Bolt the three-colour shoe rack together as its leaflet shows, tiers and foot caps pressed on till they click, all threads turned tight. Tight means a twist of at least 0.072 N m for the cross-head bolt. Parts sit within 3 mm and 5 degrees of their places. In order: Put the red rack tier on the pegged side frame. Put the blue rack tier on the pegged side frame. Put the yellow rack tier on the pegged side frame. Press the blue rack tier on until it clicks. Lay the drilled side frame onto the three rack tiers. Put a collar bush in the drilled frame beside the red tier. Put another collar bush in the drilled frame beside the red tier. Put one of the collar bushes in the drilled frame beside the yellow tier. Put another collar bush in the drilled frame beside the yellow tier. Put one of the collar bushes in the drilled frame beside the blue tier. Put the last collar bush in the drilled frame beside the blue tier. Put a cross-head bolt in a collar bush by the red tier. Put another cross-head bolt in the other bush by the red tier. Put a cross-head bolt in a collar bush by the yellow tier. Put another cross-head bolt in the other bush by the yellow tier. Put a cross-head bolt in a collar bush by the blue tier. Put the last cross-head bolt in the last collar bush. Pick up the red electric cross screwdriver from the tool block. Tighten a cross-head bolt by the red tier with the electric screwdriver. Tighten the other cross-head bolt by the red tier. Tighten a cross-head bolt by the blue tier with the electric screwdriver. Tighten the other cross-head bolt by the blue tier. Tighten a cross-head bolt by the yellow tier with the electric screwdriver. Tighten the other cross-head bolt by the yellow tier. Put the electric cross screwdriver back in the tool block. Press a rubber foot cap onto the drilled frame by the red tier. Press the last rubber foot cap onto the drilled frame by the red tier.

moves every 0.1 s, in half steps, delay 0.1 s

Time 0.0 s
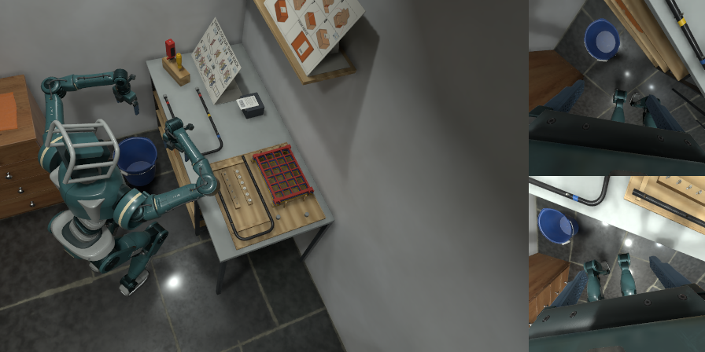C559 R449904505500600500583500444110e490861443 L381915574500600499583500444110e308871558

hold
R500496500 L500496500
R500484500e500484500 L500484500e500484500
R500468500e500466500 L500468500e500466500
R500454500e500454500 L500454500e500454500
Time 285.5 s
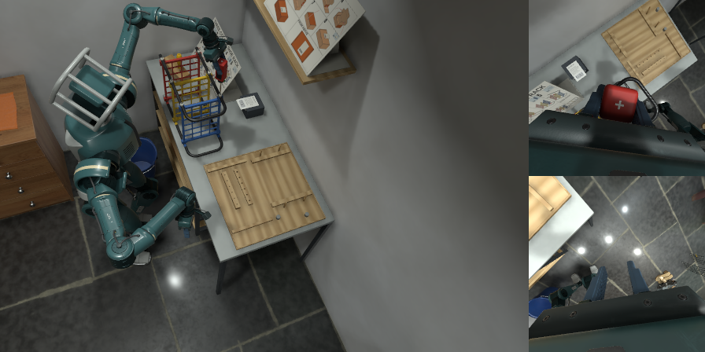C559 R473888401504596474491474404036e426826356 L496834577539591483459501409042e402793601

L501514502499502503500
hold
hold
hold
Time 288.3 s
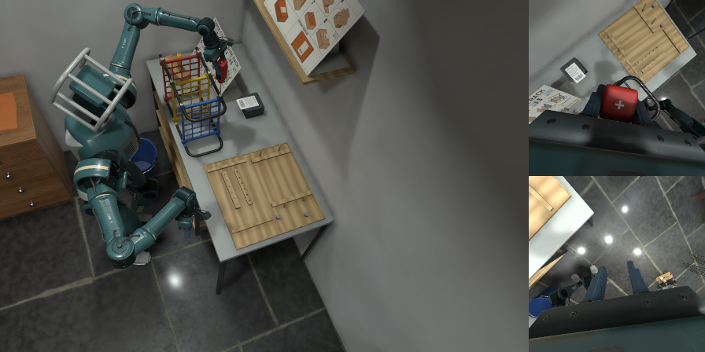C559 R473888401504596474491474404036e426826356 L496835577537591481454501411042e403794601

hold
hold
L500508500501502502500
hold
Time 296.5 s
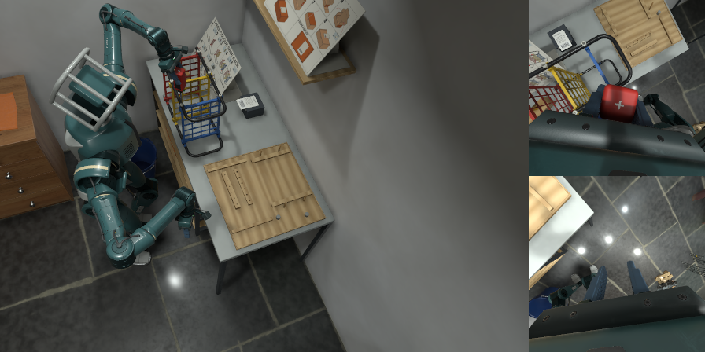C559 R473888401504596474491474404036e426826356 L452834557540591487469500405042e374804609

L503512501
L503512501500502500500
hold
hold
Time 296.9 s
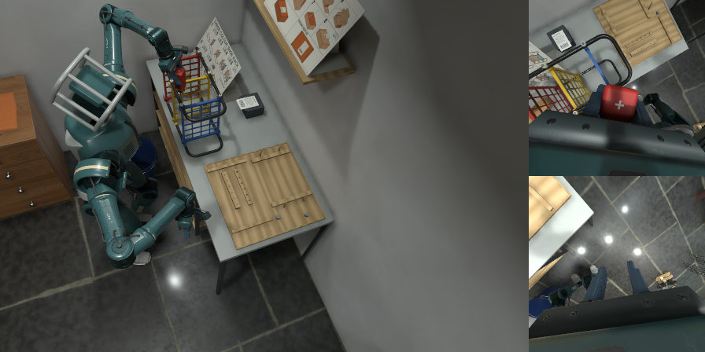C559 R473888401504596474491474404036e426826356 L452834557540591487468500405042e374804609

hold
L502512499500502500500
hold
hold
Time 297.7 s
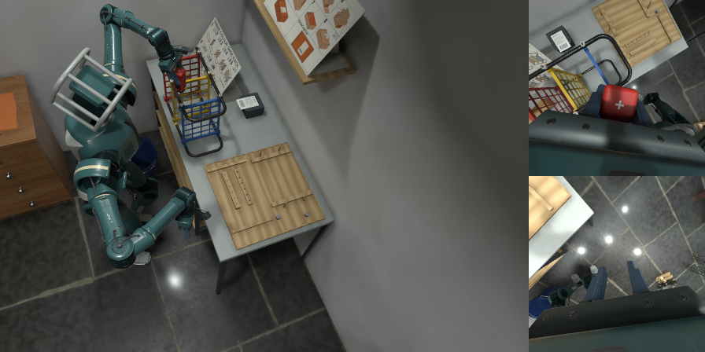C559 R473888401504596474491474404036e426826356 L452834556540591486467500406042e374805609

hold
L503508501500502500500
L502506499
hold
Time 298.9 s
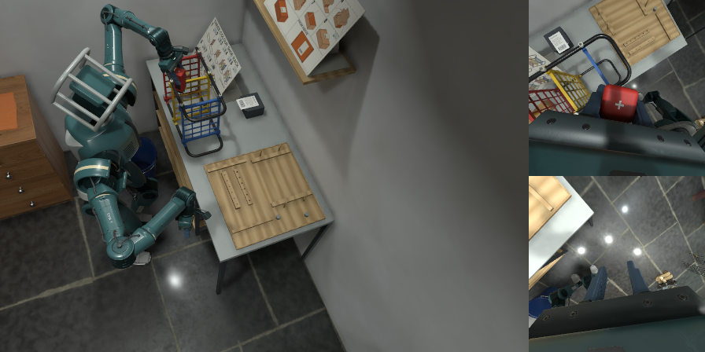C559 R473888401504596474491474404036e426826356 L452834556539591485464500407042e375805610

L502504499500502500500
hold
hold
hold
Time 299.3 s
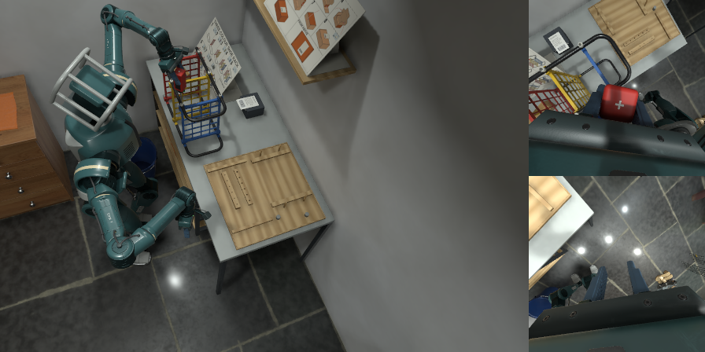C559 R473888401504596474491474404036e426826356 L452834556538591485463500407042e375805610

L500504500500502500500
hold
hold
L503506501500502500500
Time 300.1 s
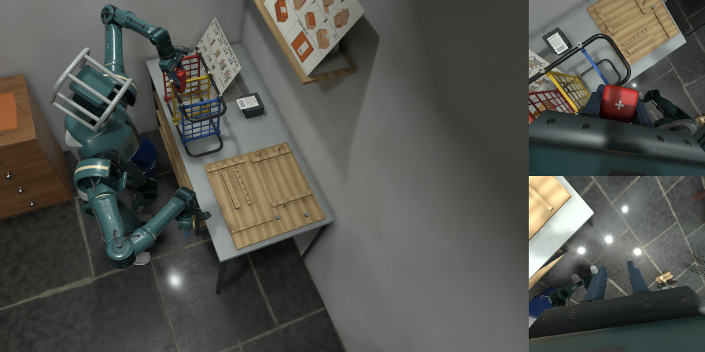C559 R473888401504596474491474404036e426826356 L453835556538591484462500408042e375806610

hold
hold
L502504499500502500500
hold
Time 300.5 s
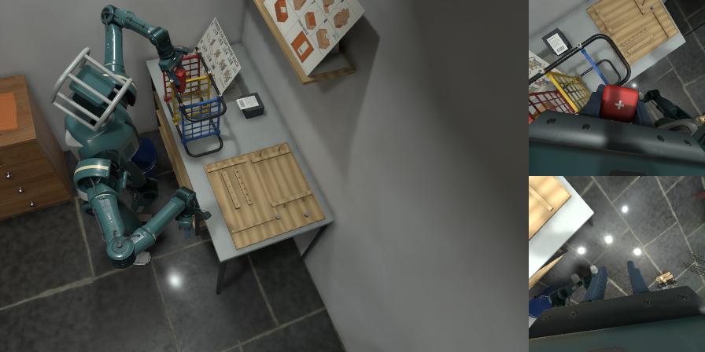C559 R473888401504596474491474404036e426826356 L452835556538591484461500408042e375806610

hold
hold
L502504499500502500500
hold
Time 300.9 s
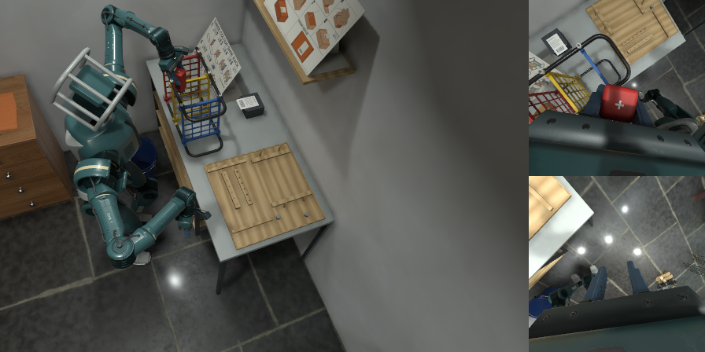C559 R473888401504596474491474404036e426826356 L452835556538591483460500408042e375806610

hold
hold
L500506500499502498500
hold
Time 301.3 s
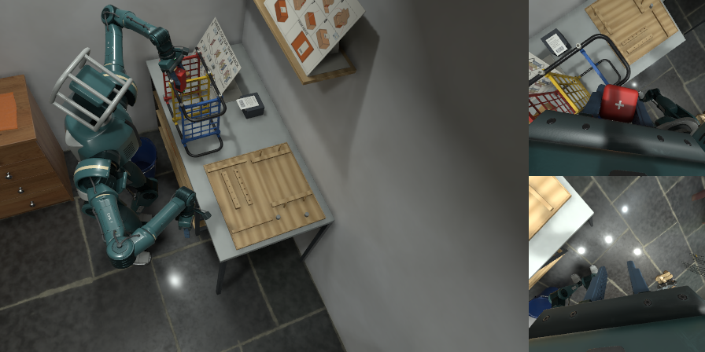C559 R473888401504596474491474404036e426826356 L453835556538591483459500409042e375806610

L502506499500502500500
L504506499500502500500
hold
L500498500500500500500
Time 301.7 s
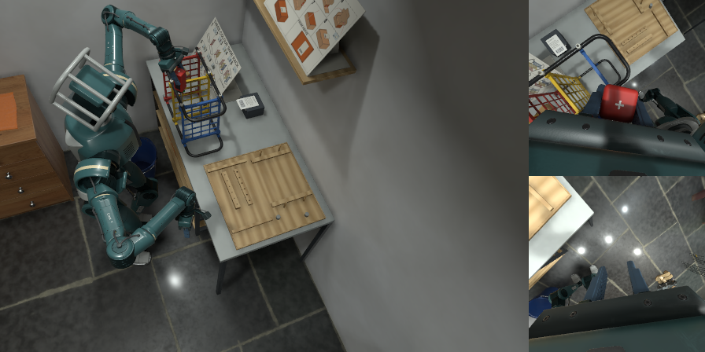C559 R473888401504596474491474404036e426826356 L452835556538591483459500409042e376806610

hold
hold
hold
hold
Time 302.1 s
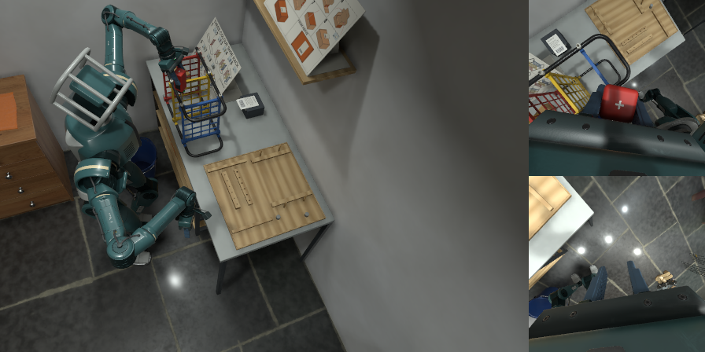C559 R473888401504596474491474404036e426826356 L453835556538591483459500409042e375806610

hold
hold
L501498502500494500500
L501498502500488500500
L500498500499486498500
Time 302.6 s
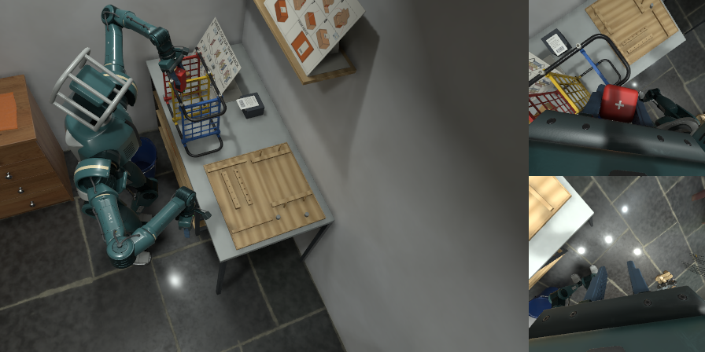C559 R473888401504596474491474404036e426826356 L453835557538591484462500408042e375805610

L500496500499488498500
L500494500500492500500
L500488500
L499474498
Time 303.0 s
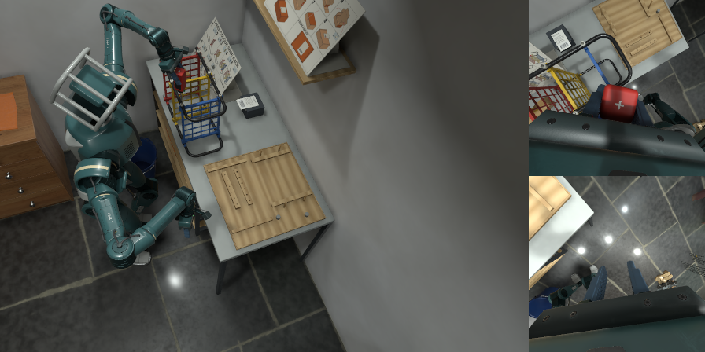C559 R473888401504596474491474404036e426826356 L453834557539591487468500405042e374803609

L502460499500498500500
L506464500503492501500
L511480502505486503500
L517498507508478504500
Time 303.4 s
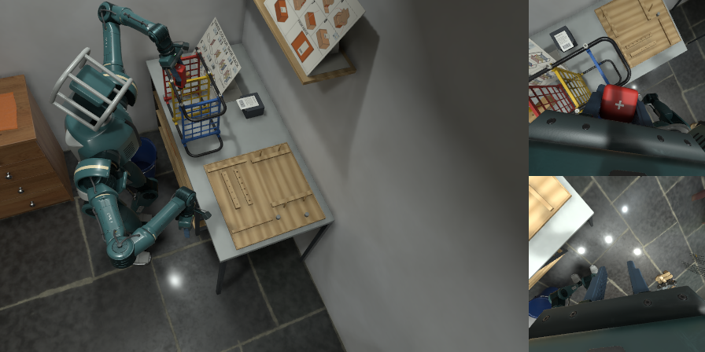C559 R473888401504596474491474404036e426826356 L454828557539592490472501404042e374796605

L520508516510470505500
L516514528510466503500
L508514542508466499500
L493510561507466496500
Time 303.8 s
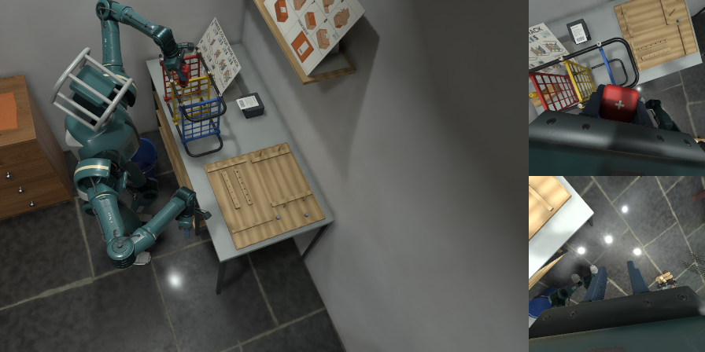C559 R473888401504596474491474404036e426826356 L457829560537593502490506401042e375790600

L482504578508468493500
L467500589504472492500
L455498591500474494500
L448494583494480494500
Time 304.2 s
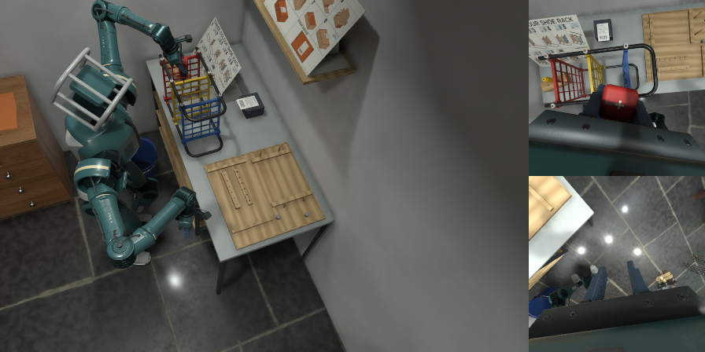C559 R473888401504596474491474404036e426826356 L454831575538591515513510401042e369796604

L443488570490486497500e452576520
L441482551489488498500
L443480536490490497500
L457492523493494498500
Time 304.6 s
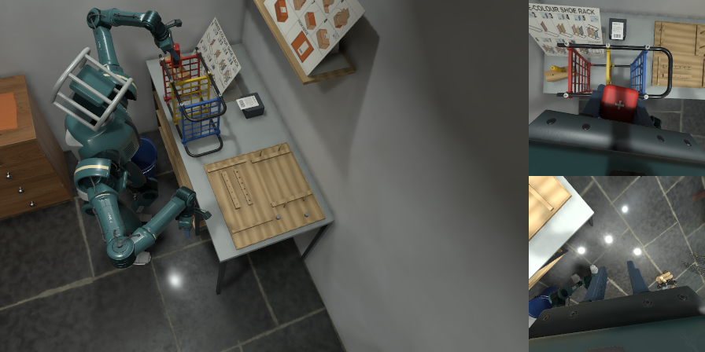C559 R473888401504596474491474404036e426826356 L441829591540591513526502403042e356814608

L475508513496496499500
L489510506
hold
hold
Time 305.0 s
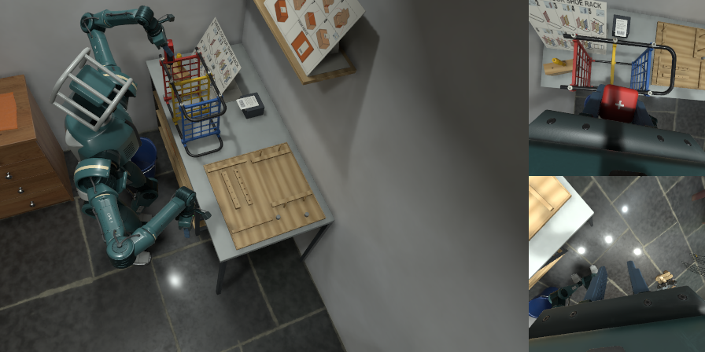C559 R473888401504596474491474404036e426826356 L437830594540591511528499404042e352817607

L499498498
L499500498
L500506500
L501512502501500502500
L501514502
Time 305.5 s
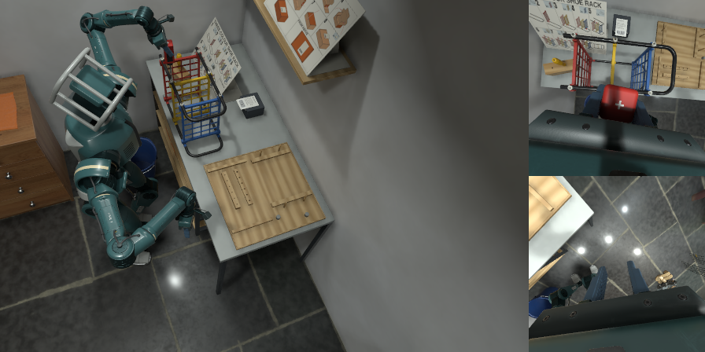C559 R473888401504596474491474404036e426826356 L437831594540591511528499404042e351817607

L500512500
L497508499
L497506499
L500506500
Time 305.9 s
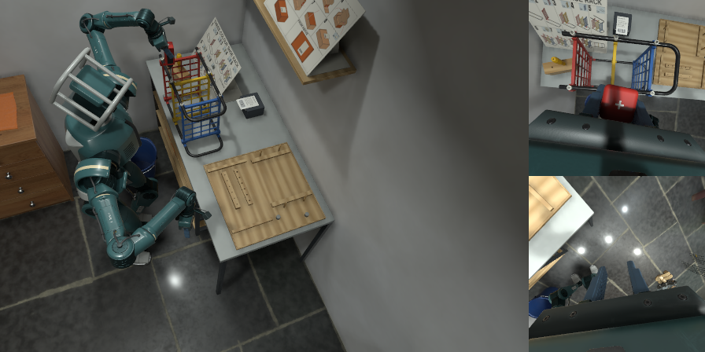C559 R473888401504596474491474404036e426826356 L437833594539591512528500404042e351818607

L500508500
hold
hold
hold
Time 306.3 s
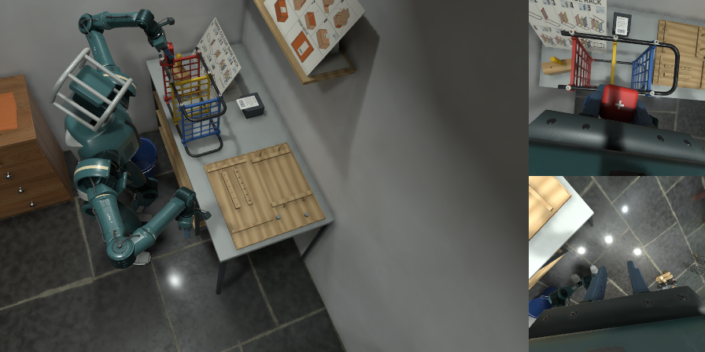C559 R473888401504596474491474404036e426826356 L437834593540591511528500404042e350818607

hold
L501506502
hold
hold
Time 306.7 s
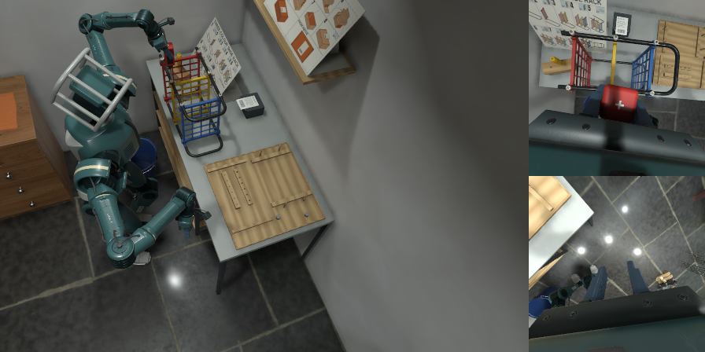C559 R473888401504596474491474404036e426826356 L437834593540591511529499404042e350818607

hold
L500510500
L500512500
L501512502501502502500
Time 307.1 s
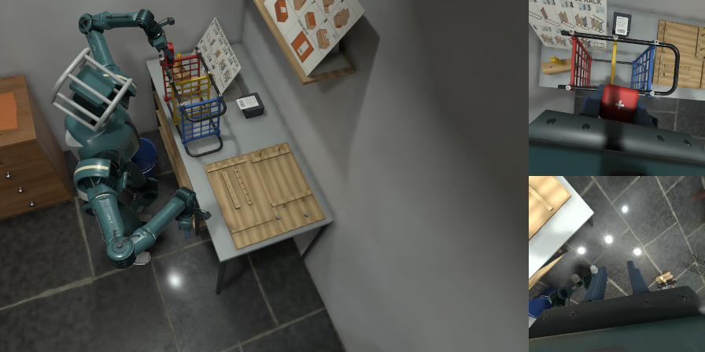C559 R473888401504596474491474404036e426826356 L437834593540591511529499404042e350818607

hold
hold
L503512501501502502500
hold
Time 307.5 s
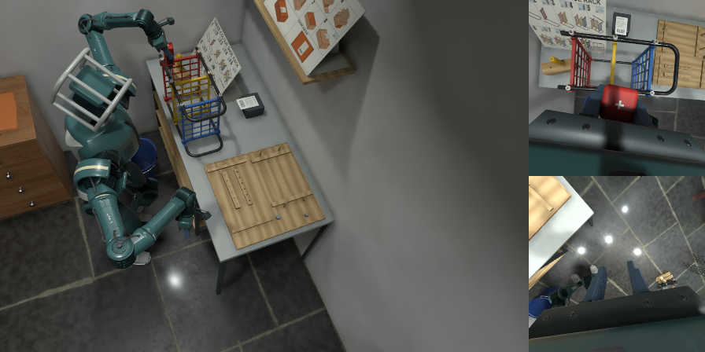C559 R473888401504596474491474404036e426826356 L437834594540591511528499404042e350818607

hold
L503512501501502502500
hold
L501512502501502502500
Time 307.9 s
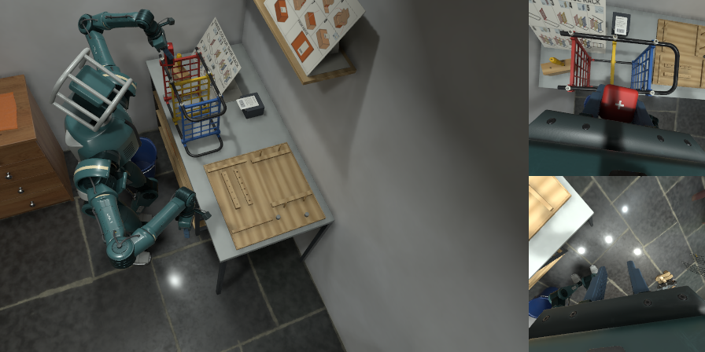C559 R473888401504596474491474404036e426826356 L437834593540591511527499404042e350818607

hold
L503512501501502502500
L502512499
hold
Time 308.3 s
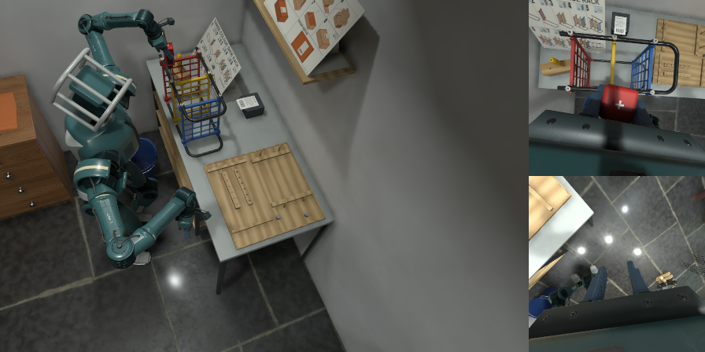C559 R473888401504596474491474404036e426826356 L437834593540591510526499403042e350819607

L501512502501502502500
hold
L503512501501502502500
hold
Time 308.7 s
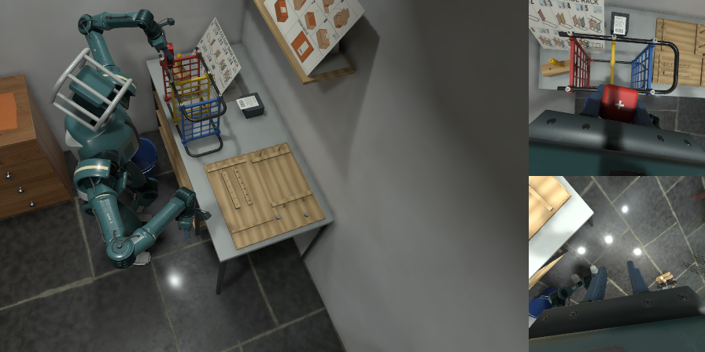C559 R473888401504596474491474404036e426826356 L437834593541591510525499403042e350819607

L503508501
L503508501501502502500
hold
L500506500503502501500
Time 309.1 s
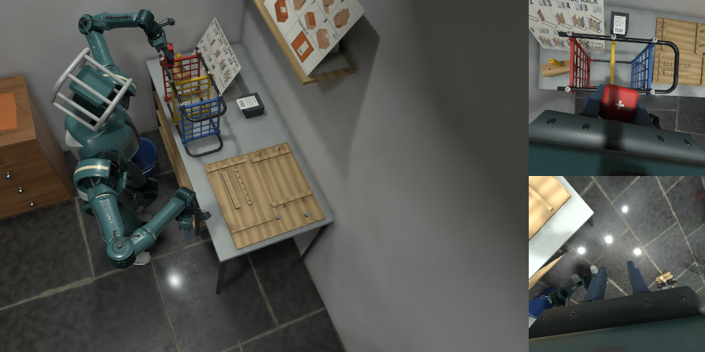C559 R473888401504596474491474404036e426826356 L437834593540591510525499403042e350819607

hold
L501506502501502502500
L501506502501502502500
hold
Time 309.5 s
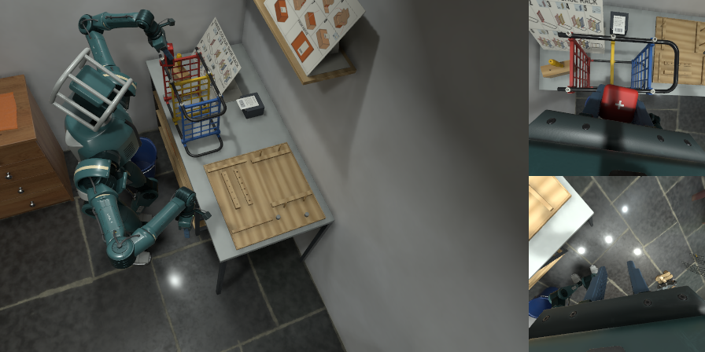C559 R473888401504596474491474404036e426826356 L437835593540591509524499403042e350819607

L500506500501502502500
L501506502
L501506502501502502500
hold
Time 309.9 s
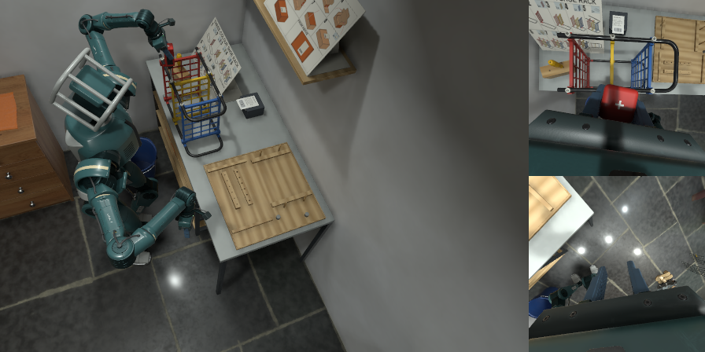C559 R473888401504596474491474404036e426826356 L437835593540591509523499403042e350819607

L500506500503502501500
hold
hold
L501504502501502502500
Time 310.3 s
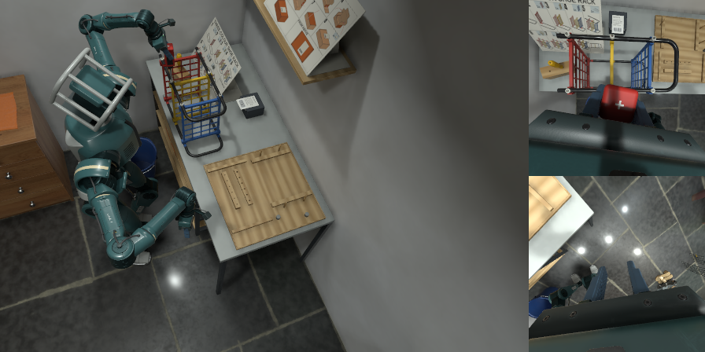C559 R473888401504596474491474404036e426826356 L437835593540591509522500402042e350819607

hold
hold
hold
L500504500502502499500
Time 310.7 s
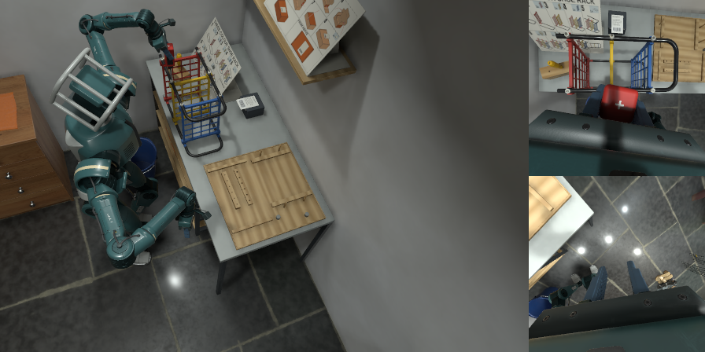C559 R473888401504596474491474404036e426826356 L437835593540591508521500402042e350819607

hold
L500498500500500500500
hold
hold
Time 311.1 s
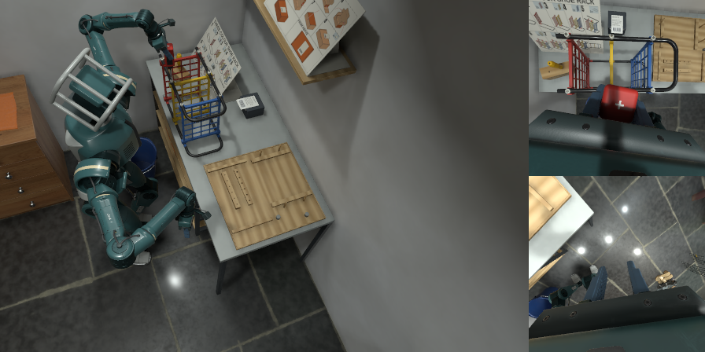C559 R473888401504596474491474404036e426826356 L437835593540591508522500402042e350819607

L500498500
hold
hold
L500498500500496500500
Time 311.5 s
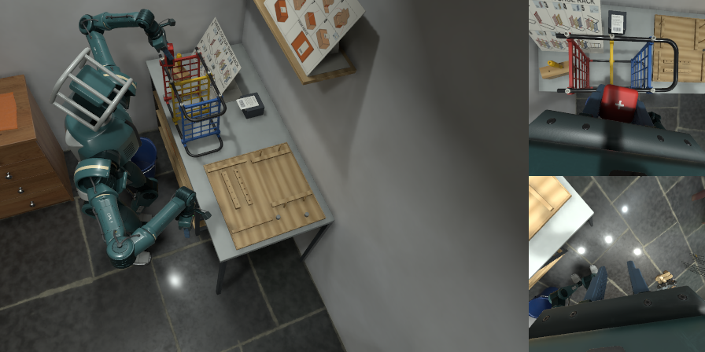C559 R473888401504596474491474404036e426826356 L437835593540591508521499402042e350819607

L500498500500490500500
L500498500502486499500
L498496501502486499500
L498494501
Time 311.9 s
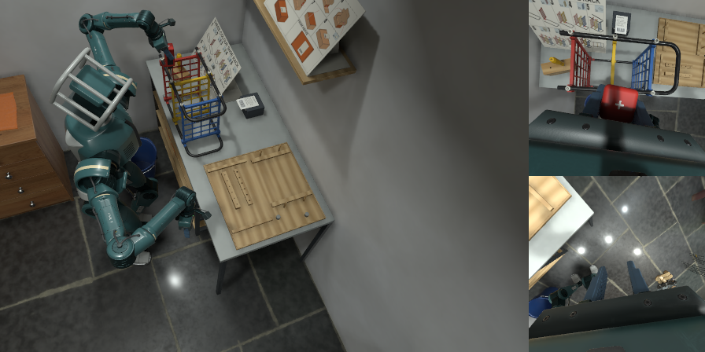C559 R473888401504596474491474404036e426826356 L437835593539591512528500404042e350818607

L501490502500496500500
L500476500
L502460499
L516460499501498496500
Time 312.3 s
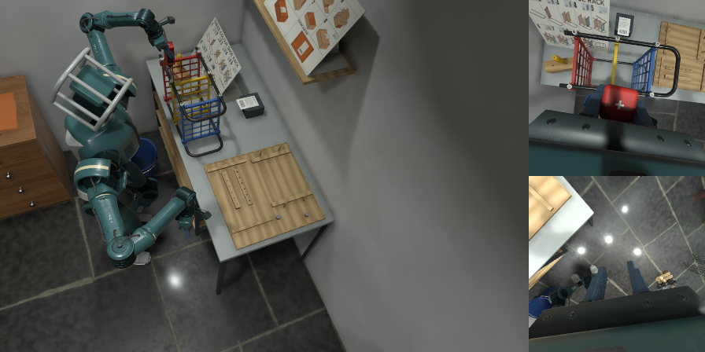C559 R473888401504596474491474404036e426826356 L437831594539591513531500405042e351817607

L534468499500498494500
L558484504501496491500
L578496507501494491500
L578498518499496496500
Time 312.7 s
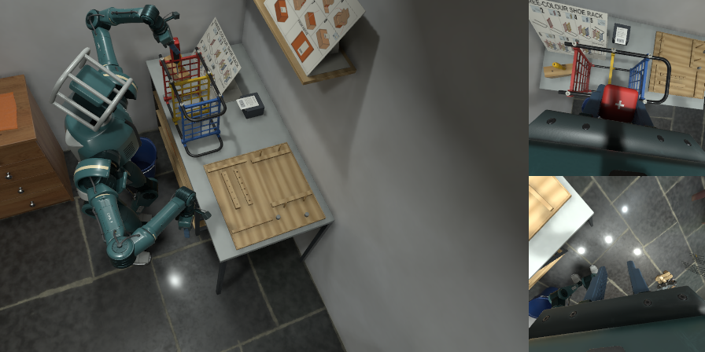C559 R473888401504596474491474404036e426826356 L448827594543589514534499406042e361812609

L565494531496498501500
L564492540497496503500
L574494545
L581498546501494502500
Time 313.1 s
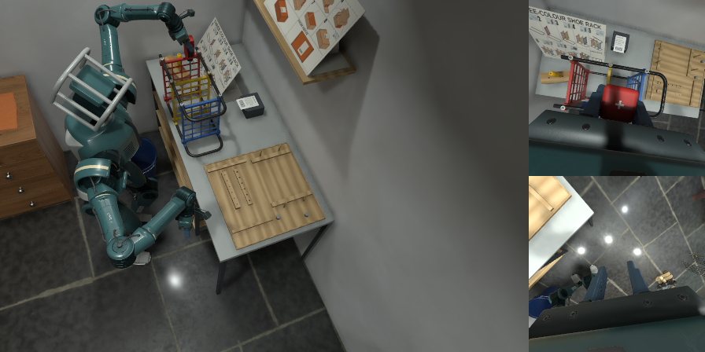C559 R473888401504596474491474404036e426826356 L463826602541590513537497407042e372804609

L584504548501494504500
L575502542503494503500
L562500534503494501500
L541506522
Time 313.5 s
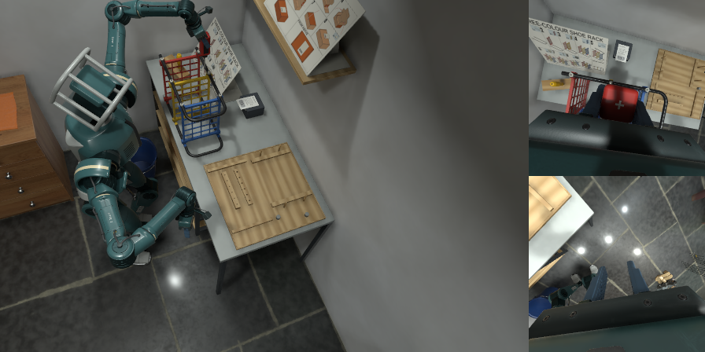C559 R473888401504596474491474404036e426826356 L478827611537591516542499409042e385795605

L522516514502498499500
L508516506
hold
hold
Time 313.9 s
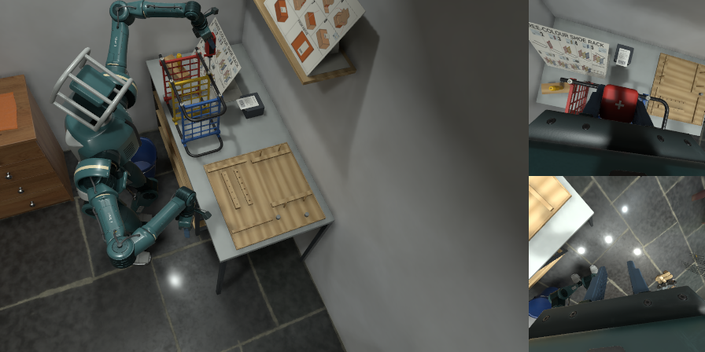C559 R473888401504596474491474404036e426826356 L481830613537591517543500410042e387795605

hold
L497506505
L497516510
L496516508
L499510503502500499500
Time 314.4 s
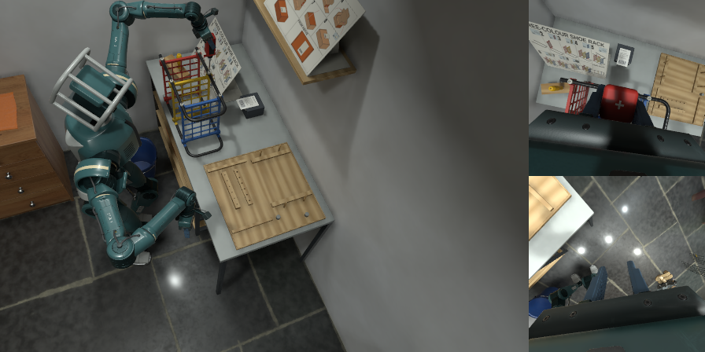C559 R473888401504596474491474404036e426826356 L481833614537591517543499410042e386797606

L499508498
L499508498
L498506501
L500508500
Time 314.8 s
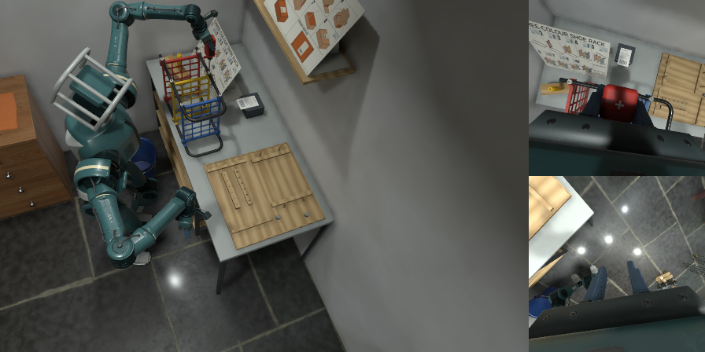C559 R473888401504596474491474404036e426826356 L481834614537591518543500410042e386797606

hold
hold
hold
hold
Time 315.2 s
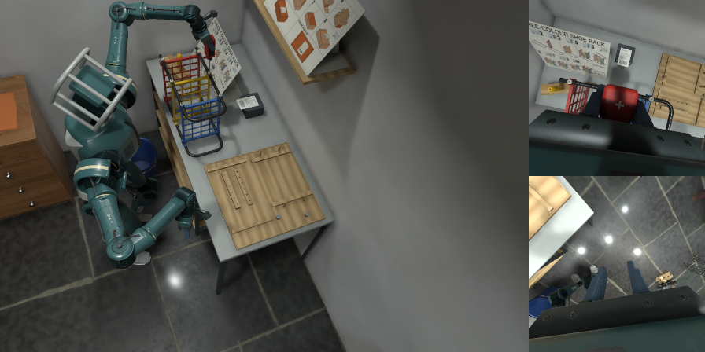C559 R473888401504596474491474404036e426826356 L481834614538591518543500410042e386797606

L501508502
hold
hold
L501510502
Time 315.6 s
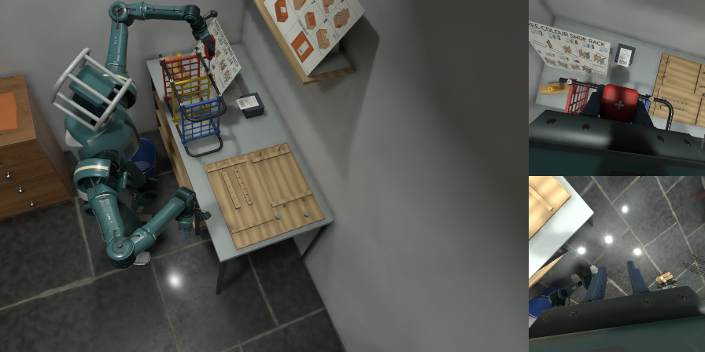C559 R473888401504596474491474404036e426826356 L481834614538591518543500410042e386798606

L501512502
L503514501498502501500
hold
hold
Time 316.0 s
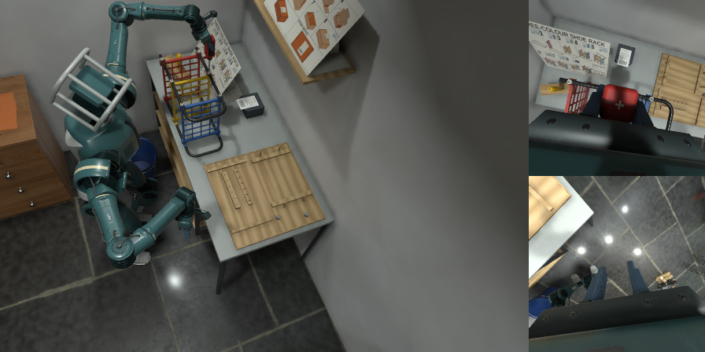C559 R473888401504596474491474404036e426826356 L480835614538591518542500409042e386798606

hold
L503514501498502501500
hold
hold
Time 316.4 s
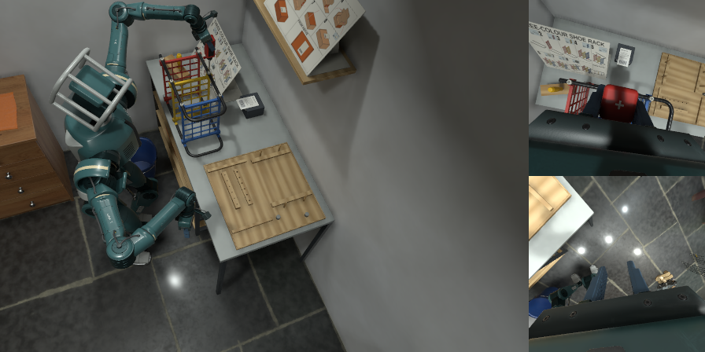C559 R473888401504596474491474404036e426826356 L481835614538591518541500409042e386798607

hold
L503514501498502501500
hold
hold
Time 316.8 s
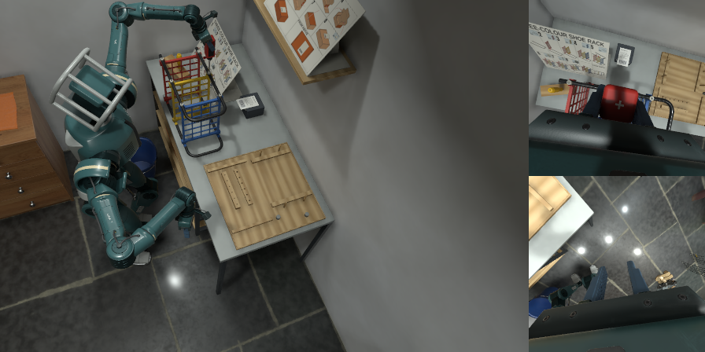C559 R473888401504596474491474404036e426826356 L481835614538591517541500409042e386798607

hold
L503514501498502501500
hold
hold
